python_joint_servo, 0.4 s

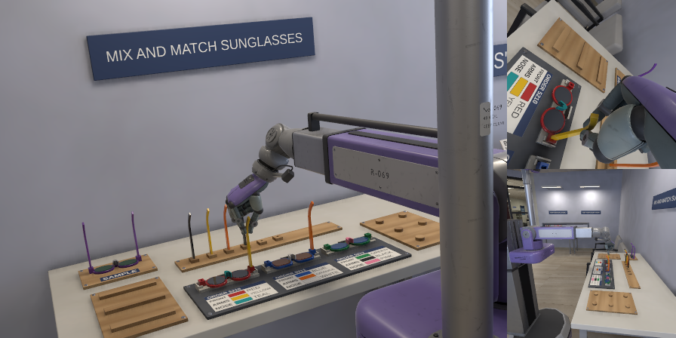R joints -5 91 104 33 -74 -79, 667 154 117, 13 -5 -99, 22 98 -2, 0, tips 14 40 121, 17 53 120, 7 32 71, -7 29 64, -17 31 56. Torso joints 699. Base. Camera -443 560 534, 91 -36 -22, -39 -92 -10
arm.servo_j([-0.088, 1.585, 0.104, 0.576, -1.297, -1.385])
arm.gripper.move(0.000)
arm.move_thumb(0.014, 0.040, 0.121)
arm.move_index(0.017, 0.053, 0.120)
arm.move_middle(0.007, 0.032, 0.071)
arm.move_ring(-0.007, 0.029, 0.064)
arm.move_little(-0.017, 0.031, 0.056)
torso.move(0.699)
base.move(0.000, 0.000, 0.000)

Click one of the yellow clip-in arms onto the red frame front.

arm.servo_j([-0.088, 1.582, 0.104, 0.574, -1.295, -1.386])
arm.move_thumb(0.014, 0.039, 0.121)
arm.move_index(0.017, 0.054, 0.120)
arm.move_middle(0.007, 0.032, 0.070)
arm.move_ring(-0.007, 0.029, 0.065)
arm.move_little(-0.016, 0.031, 0.057)
